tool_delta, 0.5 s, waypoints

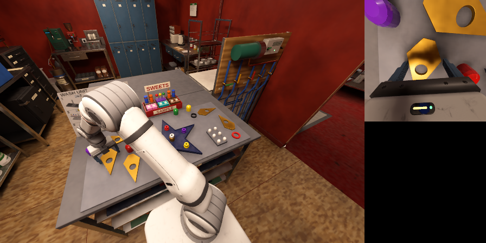R -419 620 381, -1 100 1, 69 0 72, 92. Base. Camera 1529, 0 68 74, 100 0 0

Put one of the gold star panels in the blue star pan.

R500500502500500500483 B500500500
